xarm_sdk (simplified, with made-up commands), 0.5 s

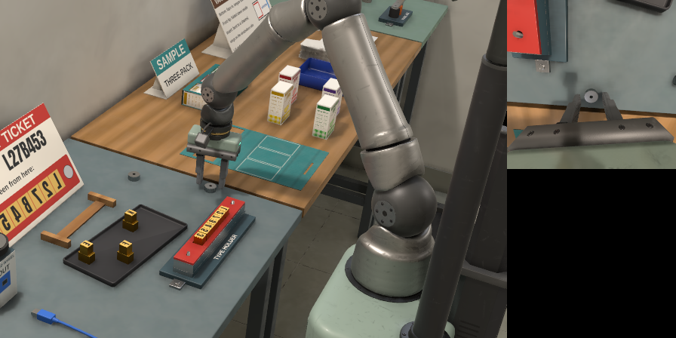R 494 -169 27, 0 0 -100, 98 18 0, 40. Camera -136 1318 1006, 29 -81 -50, -92 -39 10
arm.set_servo_cartesian([493.6, -168.6, 26.7, 179.8, 0.1, 100.4])
arm.set_gripper_position(310)

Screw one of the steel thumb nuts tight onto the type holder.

arm.set_servo_cartesian([493.8, -168.0, 14.7, 179.8, 0.1, 100.4])
